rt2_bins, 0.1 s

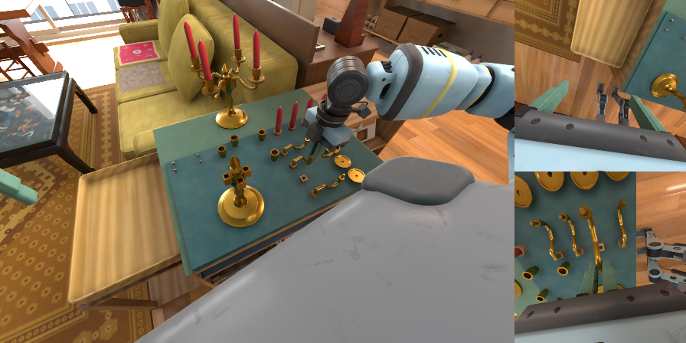R 407 -358 135, 1 6 -100, -100 8 -1, 9. L 473 225 306, 0 0 -100, 0 -100 0, 110. Base. Head -32 54. Camera 197 -39 533, 50 -31 -81, -53 -85 0

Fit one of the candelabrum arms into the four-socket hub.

0 128 131 146 128 128 135 255 128 128 128 128 128 128 0 128 128 128 128 128
